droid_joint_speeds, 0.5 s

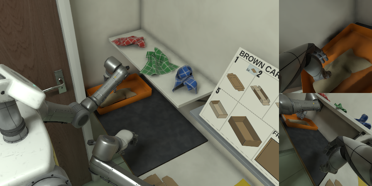R joints 55 25 -87 136 2 -94 84, 436 83 151, 21 12 -97, 85 47 24, 41, tips 14 22 135, 25 79 135, 6 79 135, -11 80 131. L joints 33 22 20 74 -15 -101 61, 617 585 67, -2 -18 -98, -10 -98 18, 38, tips 14 -24 134, 25 -78 135, 6 -78 135, -11 -78 131. Torso joints 735. Base. Camera 96 -624 1108, 39 67 -64, 86 -51 -1

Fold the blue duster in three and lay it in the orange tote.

[0.00, 0.00, 0.00, 0.00, 0.00, 0.00, 0.00, 0.61, 0.000, 0.000, 0.000, 0.000, 0.000, 0.000, 0.000, 0.000, 0.000, 0.000, 0.000, 0.000, -0.13, 0.00, -0.08, 0.34, -0.06, 0.01, -0.18, 0.64, 0.000, 0.000, 0.000, 0.000, 0.000, 0.000, 0.000, 0.000, 0.000, 0.000, 0.000, 0.000, 0.000, 0.000, 0.000, 0.000]
